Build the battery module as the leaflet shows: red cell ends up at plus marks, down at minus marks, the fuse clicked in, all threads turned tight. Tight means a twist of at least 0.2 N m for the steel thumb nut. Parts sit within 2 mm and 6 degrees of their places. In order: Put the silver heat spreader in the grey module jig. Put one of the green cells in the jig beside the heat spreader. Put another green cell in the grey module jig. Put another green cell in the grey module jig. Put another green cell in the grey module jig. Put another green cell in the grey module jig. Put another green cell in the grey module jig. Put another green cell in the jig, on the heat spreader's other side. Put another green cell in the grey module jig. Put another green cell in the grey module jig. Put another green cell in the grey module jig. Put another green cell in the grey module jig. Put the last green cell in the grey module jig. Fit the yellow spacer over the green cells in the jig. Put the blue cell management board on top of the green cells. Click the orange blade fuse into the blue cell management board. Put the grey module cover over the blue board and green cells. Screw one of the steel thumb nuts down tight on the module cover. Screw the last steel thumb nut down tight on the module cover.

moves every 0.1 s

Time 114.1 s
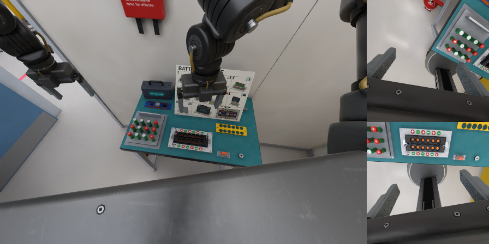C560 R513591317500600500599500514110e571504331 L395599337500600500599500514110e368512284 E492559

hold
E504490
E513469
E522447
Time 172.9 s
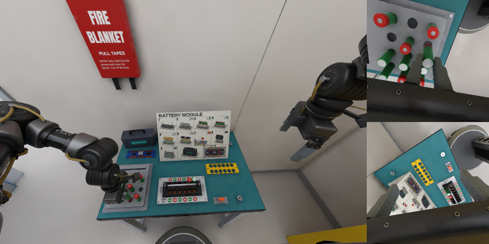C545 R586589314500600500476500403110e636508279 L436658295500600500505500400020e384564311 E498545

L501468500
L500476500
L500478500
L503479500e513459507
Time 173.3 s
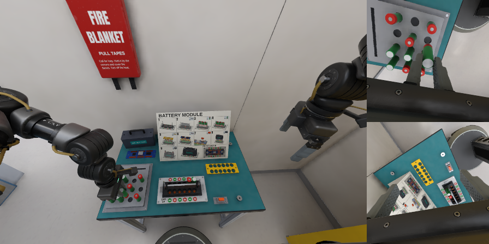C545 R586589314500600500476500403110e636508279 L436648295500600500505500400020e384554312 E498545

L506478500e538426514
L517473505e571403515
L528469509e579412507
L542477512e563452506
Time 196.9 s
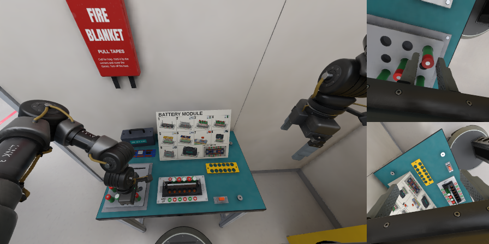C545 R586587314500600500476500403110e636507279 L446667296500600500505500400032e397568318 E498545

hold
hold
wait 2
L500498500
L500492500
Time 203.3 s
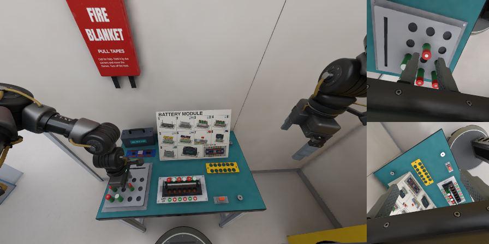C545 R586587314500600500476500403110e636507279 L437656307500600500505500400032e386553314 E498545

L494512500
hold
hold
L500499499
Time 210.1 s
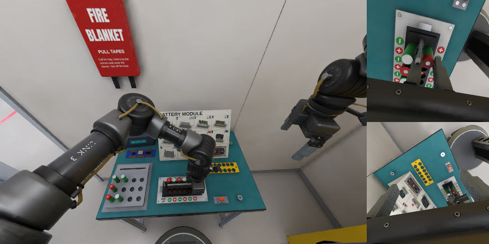C545 R586587314500600500476500403110e636507279 L514664305500600500505500400020e464565322 E498545

hold
hold
L500500500500500500510
L500500500500500500505
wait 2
L500498500
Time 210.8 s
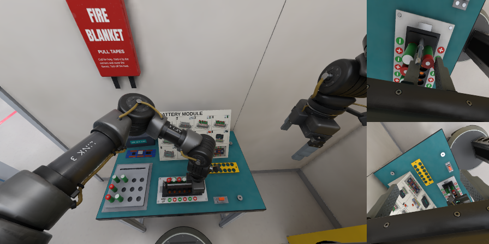C545 R586587314500600500476500403110e636507279 L514664305500600500505500400025e464565322 E498545

L499493500
L499484500
L499469500
L495459499500500500507
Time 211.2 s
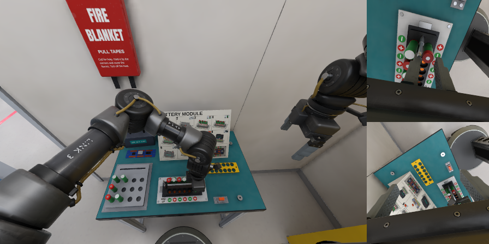C545 R586587314500600500476500403110e636507279 L514658305500600500505500400025e463561323 E498545

L479462498
L462475495
L448490494500500500500e457487509
L443500494
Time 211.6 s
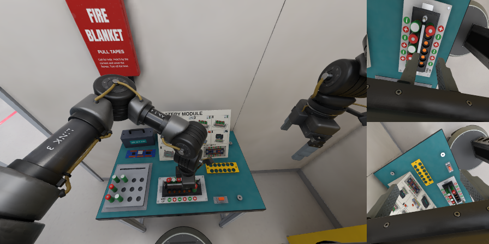C545 R586587314499600500476500403110e636507279 L501647304500600500505500400032e451552326 E498545

L441504494
L442505493
L442505493
L442505493
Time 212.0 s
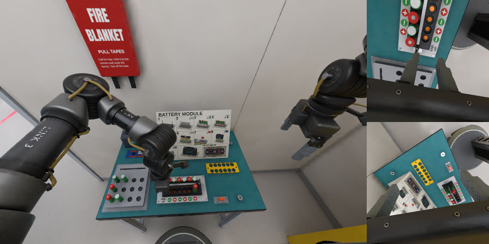C545 R586587314499600500476500403110e636507279 L478648301500600500505500400032e430553327 E498545

L442505493
L441505493e441502490
L442505494
L442505494
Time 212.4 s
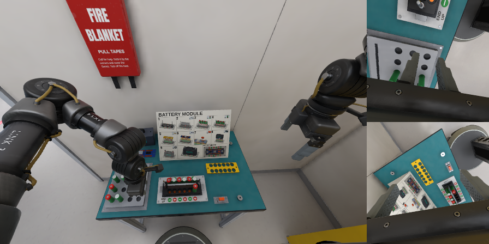C545 R586587314500600500476500403110e636507279 L455650298500600500505500400032e407554323 E498545

L442505493
L443506493
L446509494
L454513494
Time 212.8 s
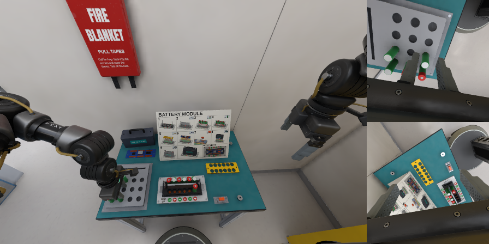C545 R586587314499600500476500403110e636507279 L433653296500600500505500400032e380557309 E498545

L470516497e469509474
L487516498
L498510501
hold
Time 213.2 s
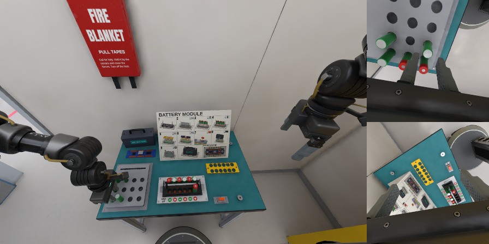C545 R586587314500600500476500403110e636507279 L425659295500600500505500400032e371561302 E498545

hold
hold
L499502500
L500508500
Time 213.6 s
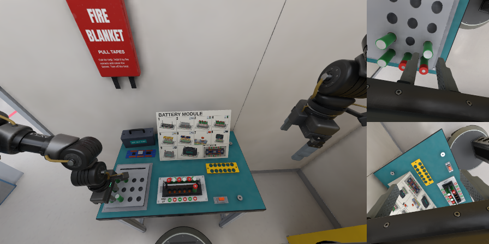C545 R586587314500600500476500403110e636507279 L425659295500600500505500400032e371561303 E498545

L500515500
L500520500
L500520500
L500513499
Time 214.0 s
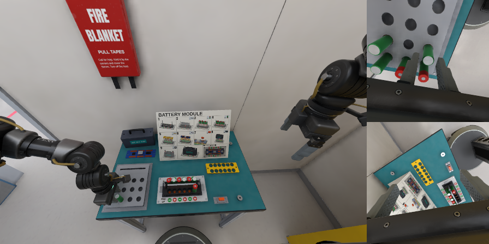C545 R586587314500600500476500403110e636507279 L425666295500600500505500400032e371567302 E498545

hold
hold
L500499500
L500499500500500500478
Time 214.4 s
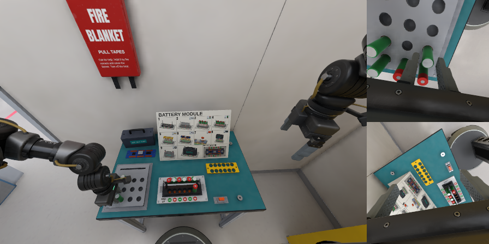C545 R586587314500600500476500403110e636507279 L425667295500600500505500400032e371568302 E498545

hold
hold
hold
hold
L500500500
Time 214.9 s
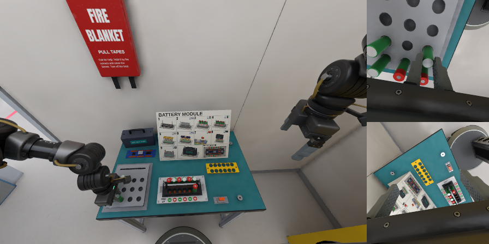C545 R586587314500600500476500403110e636507279 L425667295500600500505500400020e371568302 E498545

L500496500
L500489500
L503479501
L510470501
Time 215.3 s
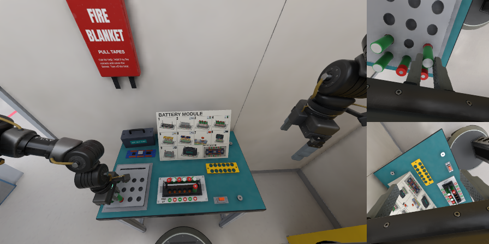C545 R586587314500600500476500403110e636507279 L426662295500600500505500400020e372565302 E498545

L524469503
L541478505e548481538
L554487506
L559490507
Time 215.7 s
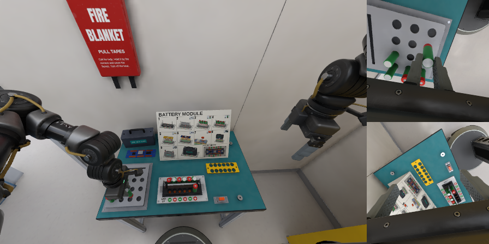C545 R586587314500600500476500403110e636507279 L442653297500600500505500400020e388557315 E498545

L559490507
L557490506
L557491505
L558491506e564491513
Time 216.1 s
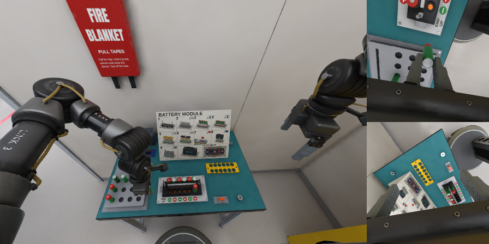C545 R586587314500600500476500403110e636507279 L465650300500600500505500400020e415555325 E498545

L557491507e558488508
L558490507
L558490507
L557490506
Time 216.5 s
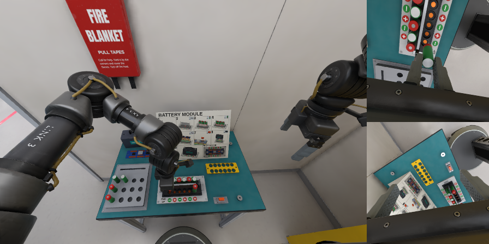C545 R586588314500600500476500403110e636507279 L488646302500600500505500400020e437551327 E498545

L555494506
L552501505
L542516504
L523533503
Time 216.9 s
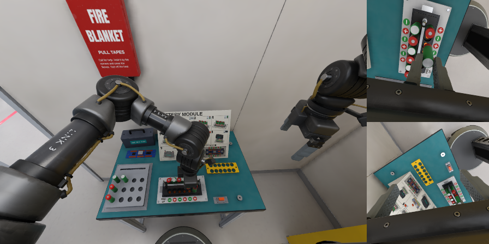C545 R586588314500600500476500403110e636507279 L507649304500600499505499400020e455553325 E498545

L507539502e510529497
L500532501e504522498
L498519500
hold
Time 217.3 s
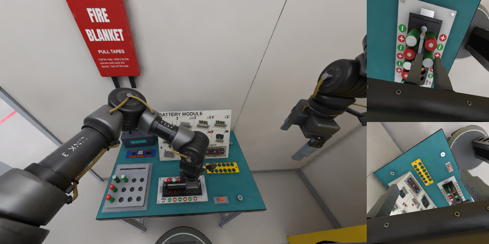C545 R586587314500600500476500403110e636507279 L508660304500600500505500400020e459562324 E498545

hold
L500500500
hold
hold
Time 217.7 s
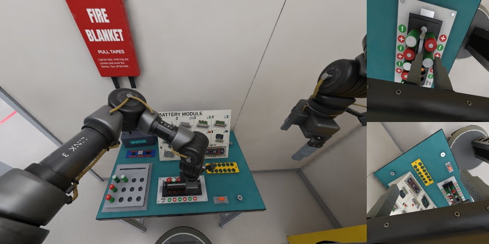C545 R586587314500600500476500403110e636507279 L508660305500600500505500400020e458562324 E498545

L499502500
L500504500
L500505500
L500505500
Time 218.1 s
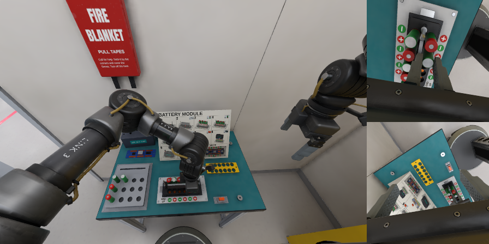C545 R586587314500600500476500403110e636507279 L508662305500600500505500400020e458563324 E498545

L500505500
L500505500
L500505500
L500505500
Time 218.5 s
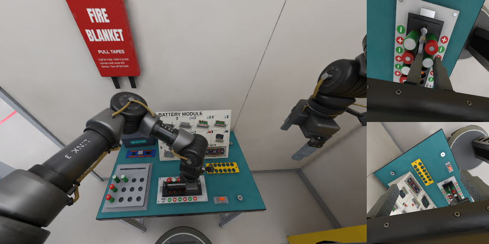C545 R586587314500600500476500403110e636507279 L508664305500600500505500400020e458565324 E498545

hold
hold
L500500500
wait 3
L500500500500500500510
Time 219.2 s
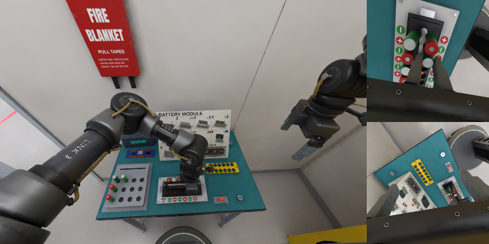C545 R586587314500600500476500403110e636507279 L508664305500600500505500400020e458565324 E498545

L500500500500500500505
hold
hold
hold
